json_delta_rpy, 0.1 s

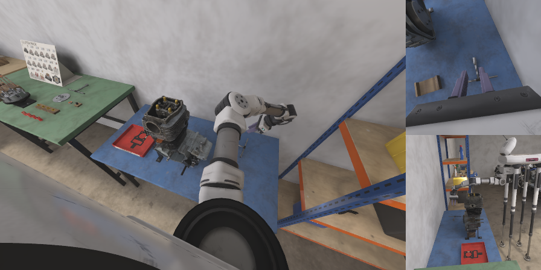R 858 -36 194, 8 57 -82, 99 -11 1, 26. Base. Head 21 50. Camera 242 28 795, 60 23 -77, 36 -93 0

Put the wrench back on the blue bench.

{"arm": {"position": {"x": 0.0, "y": -0.1, "z": 3.5}}}
